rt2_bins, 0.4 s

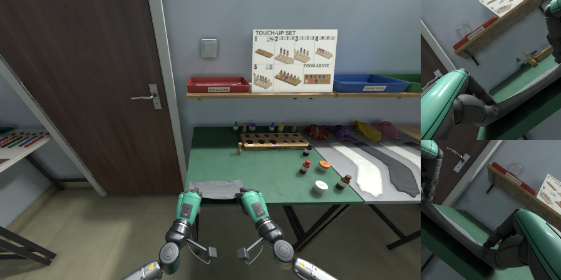R 473 -110 783, 71 23 -67, 64 21 74, 0, tips 16 38 125, 18 51 126, 7 44 70, -10 40 61, -21 39 55. L 471 42 784, 73 -16 -67, -65 14 -74, 0, tips 15 -40 126, 16 -54 126, 6 -44 70, -10 -40 62, -21 -40 56. Base. Head 0 28. Camera 155 0 1294, 81 0 -59, 0 -100 0

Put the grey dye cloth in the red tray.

0 140 128 155 128 130 126 255 128 128 128 128 127 128 128 128 124 128 128 126 127 128 126 139 128 156 126 130 126 255 128 127 127 128 128 128 128 128 124 128 128 125 128 127 126 128 128 128 128 128
